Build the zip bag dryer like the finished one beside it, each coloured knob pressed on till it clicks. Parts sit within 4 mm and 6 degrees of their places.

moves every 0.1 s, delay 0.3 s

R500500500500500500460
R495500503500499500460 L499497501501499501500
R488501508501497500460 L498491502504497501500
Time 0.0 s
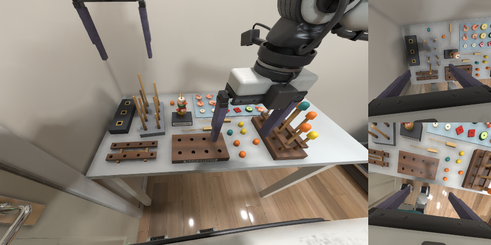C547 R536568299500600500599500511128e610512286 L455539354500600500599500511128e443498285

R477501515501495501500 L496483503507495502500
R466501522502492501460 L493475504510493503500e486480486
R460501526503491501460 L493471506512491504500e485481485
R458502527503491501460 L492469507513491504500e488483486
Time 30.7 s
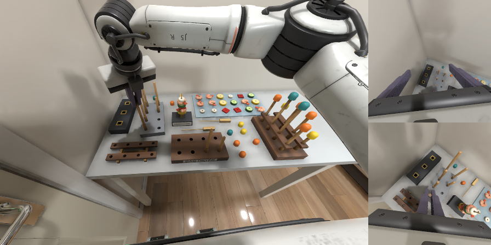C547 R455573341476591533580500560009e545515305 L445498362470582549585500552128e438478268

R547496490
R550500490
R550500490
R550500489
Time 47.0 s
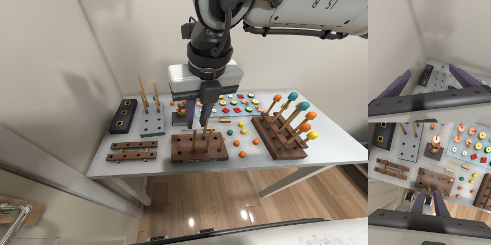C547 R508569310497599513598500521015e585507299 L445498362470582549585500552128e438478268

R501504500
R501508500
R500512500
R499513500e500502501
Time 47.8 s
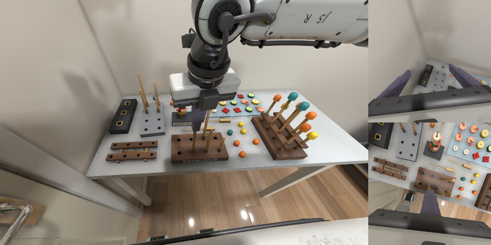C547 R508574310497599514598500521000e585509300 L445498362470582549585500552128e438478268

hold
R502514500499500499500
hold
hold
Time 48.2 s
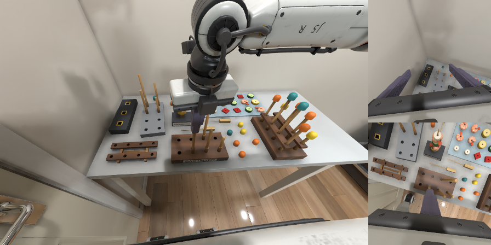C547 R508576310496599515598500521000e585510301 L445498362470582549585500552128e438478268

R503509500
R503504501
R501499501
R499494501499500499530
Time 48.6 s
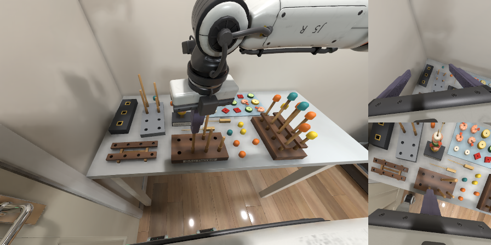C547 R508575310496599515598500521000e586510300 L445498362470582549585500552128e438478268

R496489505500499500500
R491489512502499501500
R482493527504498501500
R473497540505496501500
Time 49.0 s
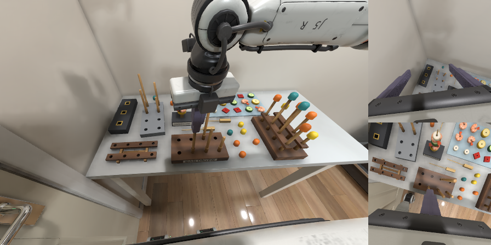C547 R508574310497599514598500521000e585509300 L445498362470582549585500552128e438478268

R469500545505495502500e474501507
R468500545506495502500
R469499545507495502500
R468499546507495503500
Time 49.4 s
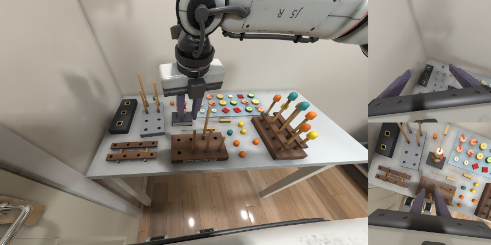C547 R501571321496598518597500525030e578509302 L445498361470582549585500552128e438478268

R468499546507496503500
R468499546507496502500
R468500546507495502500
R469502545507495503500
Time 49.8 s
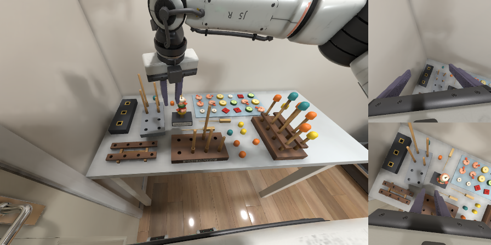C547 R485570344490596527594500533030e561512305 L445498361470582549585500552128e438478268

R472513541506496503500
R477524534505497502500
R486528521504498501500
R494524509
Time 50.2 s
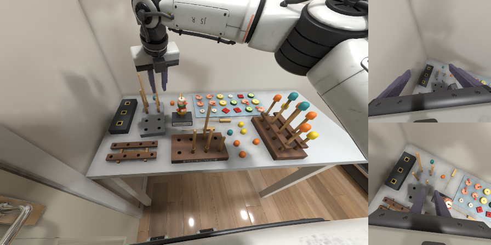C547 R471571363485593534592500539030e545517306 L445498362470582549585500552128e438478268

R498513503
R499504500
hold
hold
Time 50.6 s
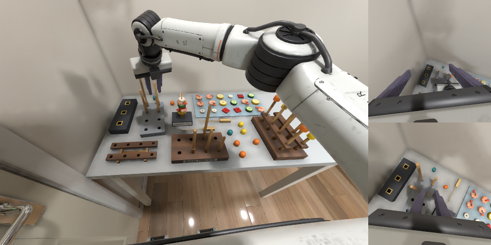C547 R466581371484592537591499542030e540523306 L445498362470582549585500552128e438478268

R501508500
R501517500
R500524501
R500526501
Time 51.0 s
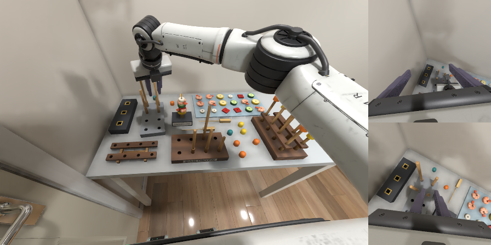C547 R466583371484591537591499542030e541524306 L445498362470582549585500552128e438478268

R500525500500500501500
R500519500
R500510500
hold
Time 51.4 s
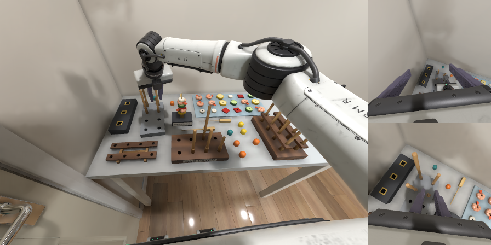C547 R466593371483591537591500541030e542529307 L445498362470582549585500552128e438478268

hold
R500500499500500500470
hold
hold
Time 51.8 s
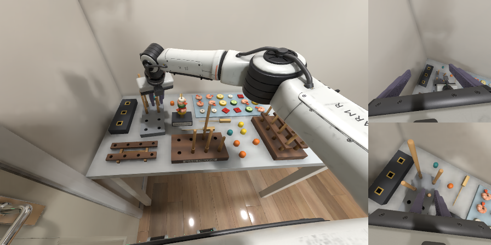C547 R466597371483591537591500541030e542531307 L445498362470582549585500552128e438478268

hold
hold
hold
R500499500
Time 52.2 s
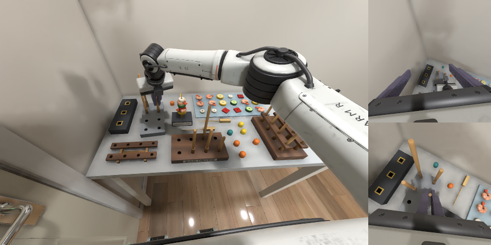C547 R466597371483591537591500541009e542531307 L445498362470582549585500552128e438478268

R500491500
R501481498
R506477487
R512479475
R518487464
R521496457
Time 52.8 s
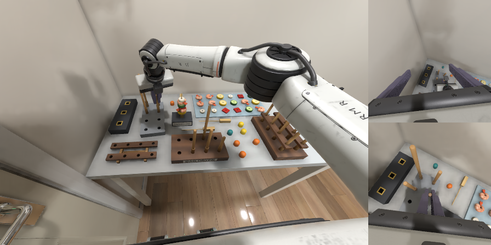C547 R466592370483591537591500541009e545527307 L445498362470582549585500552128e438478268

R522500454
R523500453
R523500453e528486495
R523500454e524486494
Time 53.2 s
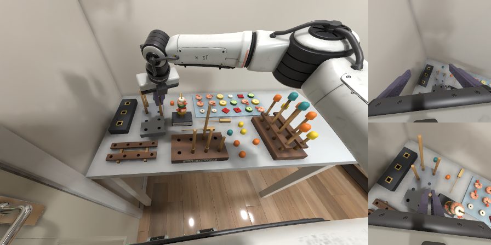C547 R474587353482591538591500541009e560520308 L445498362470582549585500552128e438478268

R522501453e521491495
R522501453
R522500454
R521501458
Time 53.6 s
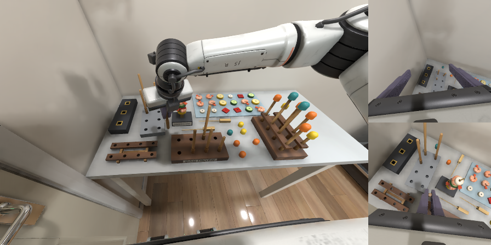C547 R484587333482591538591500542009e572515305 L445498362470582549585500552128e438478268

R514506471
R507510484
R503508493
hold
